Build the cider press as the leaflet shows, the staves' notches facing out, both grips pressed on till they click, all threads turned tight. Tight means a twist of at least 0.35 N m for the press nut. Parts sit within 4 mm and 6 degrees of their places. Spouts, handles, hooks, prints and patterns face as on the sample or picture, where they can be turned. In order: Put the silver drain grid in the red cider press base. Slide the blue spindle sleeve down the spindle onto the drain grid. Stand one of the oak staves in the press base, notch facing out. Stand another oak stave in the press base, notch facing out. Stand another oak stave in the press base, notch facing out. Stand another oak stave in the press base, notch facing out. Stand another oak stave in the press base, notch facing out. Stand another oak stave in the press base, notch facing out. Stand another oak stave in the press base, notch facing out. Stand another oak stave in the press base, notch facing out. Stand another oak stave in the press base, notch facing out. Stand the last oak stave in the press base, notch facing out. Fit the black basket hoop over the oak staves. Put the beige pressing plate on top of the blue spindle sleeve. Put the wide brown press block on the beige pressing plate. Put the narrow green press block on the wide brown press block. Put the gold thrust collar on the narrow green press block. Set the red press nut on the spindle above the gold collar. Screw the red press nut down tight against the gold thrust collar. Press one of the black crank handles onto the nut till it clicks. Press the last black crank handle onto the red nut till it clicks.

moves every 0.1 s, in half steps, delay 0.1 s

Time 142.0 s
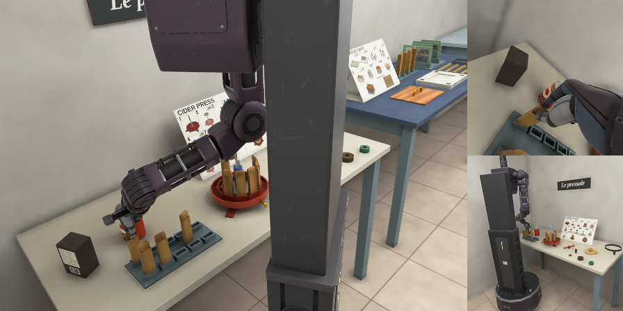C528 R425641426498600503438496578000t513532605i514547606m505537559r491534553l482533548e500574432

R498490500r500501498l500500499
R500480500500496500500
R502470500500488500500
R502464502500480500500
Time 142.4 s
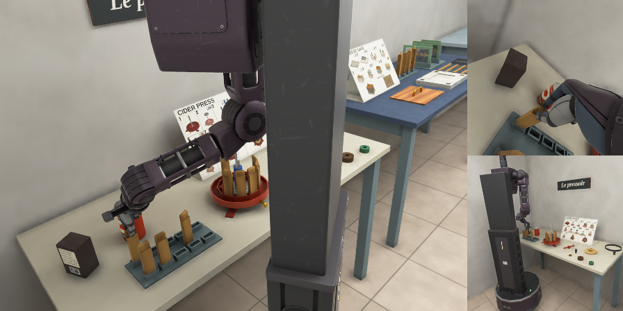C528 R425639426498600503436496577000t513532605i514546606m505537558r491534551l482533547e501574433

R502462504500472500500
R502462504502466500500
R502462504502460500500e520494560
R502464504500460500500
